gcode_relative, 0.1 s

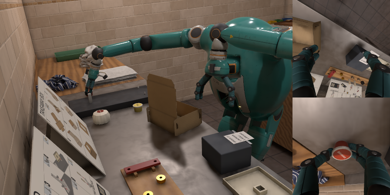R 570 -649 26, 30 -22 -93, 58 81 0, 36, tips 0 -27 145, 12 25 146, -12 27 147. L 429 185 153, 17 4 -98, -19 98 0, 116, tips 0 67 145, 12 -66 146, -12 -66 146. Base. Camera 1151 813 542, -52 -77 -36, -81 59 -10

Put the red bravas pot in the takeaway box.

T1 G91 G1 X-0.8 Y0.5 Z1.9 A0.0 B0.0 C0.0 S20.7
T2 G91 G1 X0.0 Y0.0 Z0.0 A0.0 B0.0 C0.0 S115.9
